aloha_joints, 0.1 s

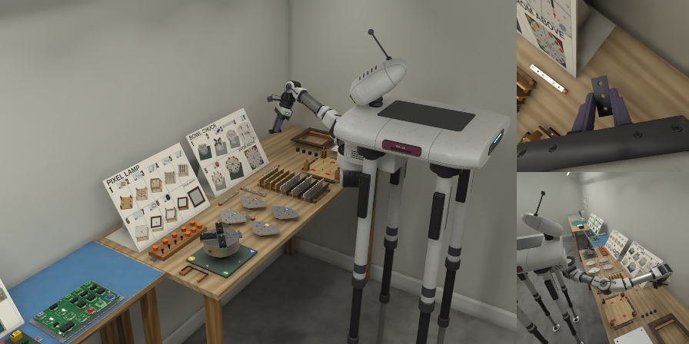R joints 60 94 -67 48 -83 98 -59, 828 -346 1009, 26 28 -92, 76 -65 2, 24. Torso joints 581. Base. Camera -585 1829 2063, 51 -73 -45, -82 -57 -2
[1.051, 1.642, -1.168, 0.838, -1.450, 1.707, -1.023, 0.22, 0.581, 0.000, 0.000, 0.000]

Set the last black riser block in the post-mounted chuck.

[1.099, 1.652, -1.124, 1.003, -1.466, 1.777, -1.081, 0.01, 0.582, 0.000, 0.000, 0.000]
